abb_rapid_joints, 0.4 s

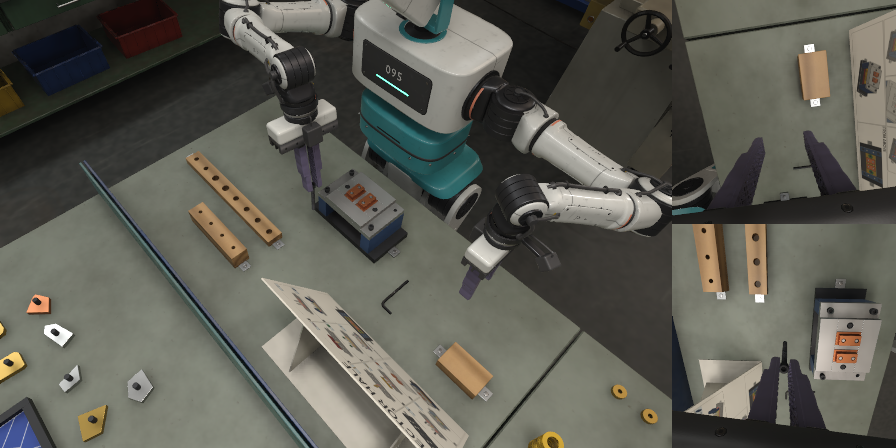R joints 107 12 -83 87 107 -91 -4, 428 44 240, 3 17 -98, -99 13 -1, 12. L joints 90 88 -67 118 101 -110 -58, 329 418 190, 0 0 -100, 100 0 0, 53. Torso joints 361. Base. Camera 820 542 983, -39 -42 -82, -74 67 1
T_ROB_R: MoveAbsJ [107.4,11.6,-82.6,87.5,106.9,-91.1,-4.0], vmax, fine, tool0;
T_ROB_R: g_MoveTo 12.1;
T_ROB_L: MoveAbsJ [90.0,87.7,-67.3,117.8,101.0,-109.9,-57.7], vmax, fine, tool0;
T_ROB_L: g_MoveTo 52.9;
Set_torso [361.3];
Set_base [0.0,0.0,0.0];

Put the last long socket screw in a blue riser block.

T_ROB_R: MoveAbsJ [110.2,2.2,-80.6,97.3,109.5,-86.9,10.5], vmax, fine, tool0;
T_ROB_R: g_MoveTo 0.0;
